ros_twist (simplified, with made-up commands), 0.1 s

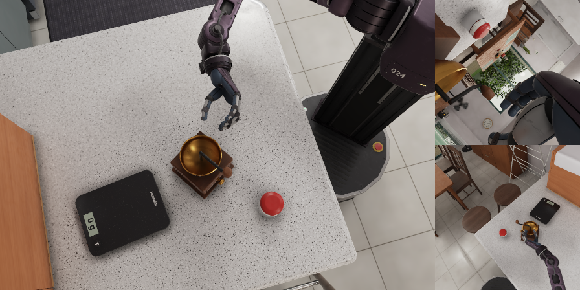R 466 -355 227, 100 4 0, -4 99 -17, 31, tips 13 17 104, 18 61 105, 3 61 105, -10 61 102, -23 63 92. Camera 730 -190 1054, -25 -15 -96, -50 87 0

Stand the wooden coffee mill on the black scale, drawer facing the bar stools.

twist: {linear: {x: 0.000, y: 0.000, z: 0.000}, angular: {x: 0.59, y: 0.25, z: -0.30}}
gripper: {position: 0.031}
thumb: {thumb_x: 0.000, thumb_y: 0.000, thumb_z: 0.000}
index: {index_x: 0.000, index_y: 0.000, index_z: 0.000}
middle: {middle_x: 0.000, middle_y: 0.000, middle_z: 0.000}
ring: {ring_x: 0.000, ring_y: 0.000, ring_z: 0.000}
little: {little_x: 0.000, little_y: 0.000, little_z: 0.000}
